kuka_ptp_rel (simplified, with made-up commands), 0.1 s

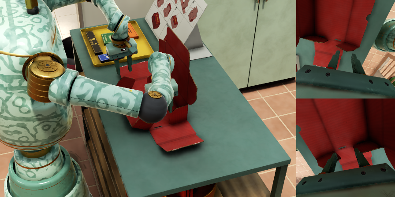R joints 86 31 -94 102 106 -98 12, 468 -113 78, 1 0 -100, 100 0 1, 54. L joints 86 37 -89 124 110 -109 35, 389 118 126, 5 0 -100, -100 -5 -5, 36. Torso joints 297. Base. Camera 41 -1409 1228, 22 75 -63, 96 -29 -2

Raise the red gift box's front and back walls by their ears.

R: PTP_REL {A1 0.01, A2 0.04, A3 -0.01, A4 0.09, A5 -0.01, A6 0.00, A7 0.06}
R: GRIP(54.4)
L: PTP_REL {A1 -0.83, A2 -0.32, A3 -0.01, A4 -1.02, A5 -1.04, A6 0.39, A7 -0.86}
